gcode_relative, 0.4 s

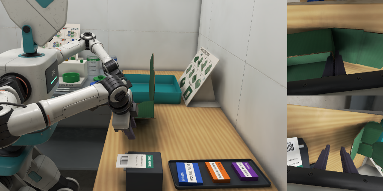R 465 -250 115, 22 57 -79, 10 79 60, 34. L 502 131 26, 49 -36 -79, 3 92 -40, 2. Camera 431 -1148 564, 7 94 -33, 100 -7 3

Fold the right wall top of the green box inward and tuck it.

T1 G91 G1 X3.2 Y48.0 Z-54.6 A0.4 B-2.0 C3.0 S34.5
T2 G91 G1 X0.0 Y-3.1 Z0.2 A7.8 B-0.2 C0.2 S0.2
